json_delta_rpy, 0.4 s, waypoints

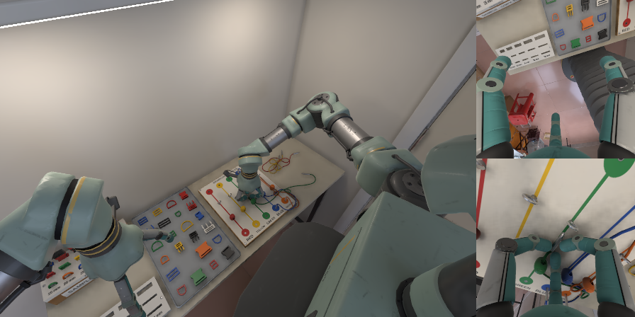R 442 -268 775, 0 0 -100, -17 -99 0, 15, tips 0 -15 132, 13 8 132, -13 7 132. L 405 171 1070, 0 0 -100, 0 -100 0, 142, tips 0 82 147, 71 -41 147, -71 -41 147. Base. Camera 159 149 1537, 43 -54 -73, -78 -62 -1

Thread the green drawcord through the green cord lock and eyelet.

{"right": {"position": {"x": 0.1, "y": 0.2, "z": -1.3}, "grip": 0.04, "thumb": {"thumb_x": 0.0, "thumb_y": 5.6, "thumb_z": 0.2}, "index": {"index_x": -4.3, "index_y": -3.2, "index_z": 0.2}, "middle": {"middle_x": 4.0, "middle_y": -1.9, "middle_z": 1.0}}, "left": {"position": {"x": 0.2, "y": 0.0, "z": 0.0}, "rotation": {"roll": 0.0, "pitch": 0.1, "yaw": 0.0}}}
